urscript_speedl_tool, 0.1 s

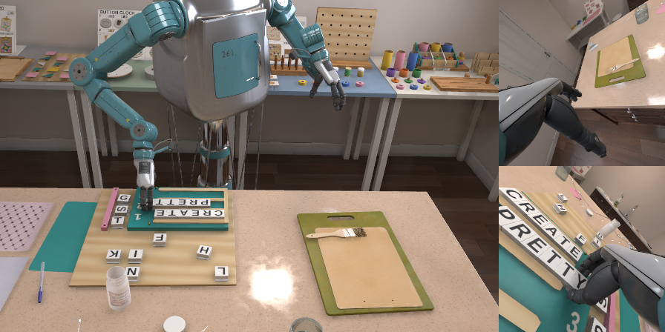R -272 917 1193, 0 100 0, 7 0 -100, 38, tips 15 20 125, 21 72 126, 4 74 125. L 291 671 1473, 0 100 0, -67 0 74, 96, tips 15 12 123, 21 -106 124, 4 -106 125. Base. Camera 960, 3 54 84, 100 -5 0

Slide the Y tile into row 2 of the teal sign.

speedl(in_tool([-0.126, 0.001, -0.001, 0.00, 0.00, 0.00]), a=5) # right
rq_move(132) # right
set_thumb([0.000, 0.000, 0.000]) # right
set_index([0.000, 0.000, 0.000]) # right
set_middle([0.000, 0.000, 0.000]) # right
speedl(in_tool([0.000, 0.000, 0.000, 0.00, 0.00, 0.00]), a=5) # left
rq_move(0) # left
set_thumb([0.000, 0.000, 0.000]) # left
set_index([0.000, 0.000, 0.000]) # left
set_middle([0.000, 0.000, 0.000]) # left
set_base([0.000, 0.000, 0.00])
